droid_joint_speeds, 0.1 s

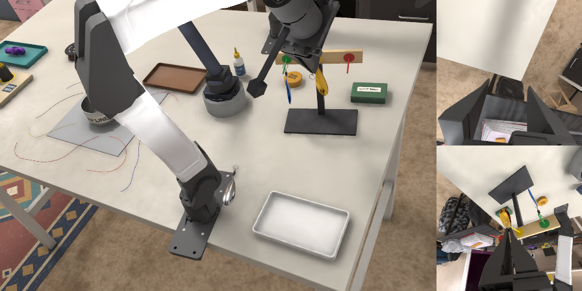R joints 47 -15 106 59 78 -20, 237 -75 183, 17 50 -85, -95 33 0, 4. L joints 1 28 72 83 91 1, 398 296 112, -5 2 -100, 0 100 2, 75. Camera 397 -670 662, -40 58 -71, 91 35 -22

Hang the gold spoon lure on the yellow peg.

[0.06, 0.05, -0.04, -0.03, 0.03, 0.05, 0.97, 0.00, 0.00, 0.00, 0.00, 0.00, 0.00, 0.00]
